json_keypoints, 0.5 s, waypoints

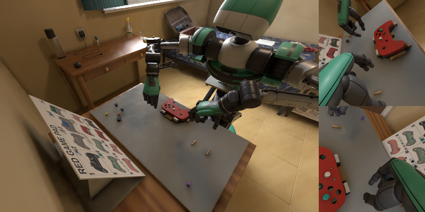R 534 -175 92, 0 0 -100, 77 64 0, 9, tips 15 30 124, 15 64 126, 6 44 74, -10 41 66, -22 39 60. L 503 73 116, 0 0 -100, -16 99 0, 78, tips 15 0 124, 24 -93 125, 6 -94 125, -10 -40 66, -21 -39 60. Base. Camera 913 213 564, -54 -52 -67, -68 73 -2
{"right": {"points": [534.6, -175.1, 212.2, 523.0, -184.2, 92.2, 545.3, -165.9, 92.1], "thumb": [14.9, 29.9, 124.4], "index": [15.1, 63.9, 125.8], "middle": [6.4, 43.5, 74.2], "ring": [-10.3, 40.5, 65.7], "little": [-21.7, 38.7, 59.7]}, "left": {"points": [502.6, 72.4, 236.5, 494.9, 120.9, 116.6, 510.9, 24.4, 116.4], "thumb": [14.7, -0.4, 124.2], "index": [23.8, -93.1, 125.5], "middle": [6.0, -93.5, 125.4], "ring": [-10.1, -40.2, 66.1], "little": [-21.3, -38.8, 59.7]}, "base": [0.0, 0.0, 0.000]}

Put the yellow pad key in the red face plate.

{"right": {"points": [665.5, -317.6, 210.4, 654.3, -325.4, 90.3, 678.8, -309.5, 90.5], "thumb": [14.7, 30.0, 124.4], "index": [14.9, 63.8, 125.8], "middle": [6.3, 43.7, 74.2], "ring": [-10.3, 40.5, 65.1], "little": [-21.5, 38.9, 59.7]}, "left": {"points": [502.6, 72.5, 236.5, 494.9, 121.3, 116.6, 511.0, 24.2, 116.4], "middle": [5.8, -93.0, 125.4], "little": [-21.1, -38.8, 59.8]}}
